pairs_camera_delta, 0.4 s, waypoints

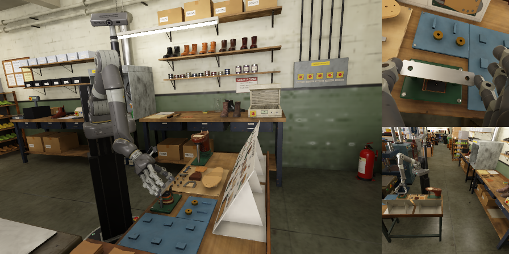R -121 260 996, 75 64 -17, -26 5 -96, 146, tips 0 -84 175, 30 85 178, 0 85 178, -30 65 182. Base. Camera 1367, -7 -98 -21

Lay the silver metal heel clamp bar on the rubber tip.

position x=+1 y=+9 z=+2 rotation rx=+0.2 ry=-0.6 rz=+0.0 grip=-14 thumb thumb_x=+0 thumb_y=+9 thumb_z=+2 index index_x=+0 index_y=+0 index_z=-1 middle middle_x=+0 middle_y=+0 middle_z=-1 ring ring_x=+0 ring_y=-11 ring_z=+1 | base forward=+0 left=+0 turn_left=+0.0
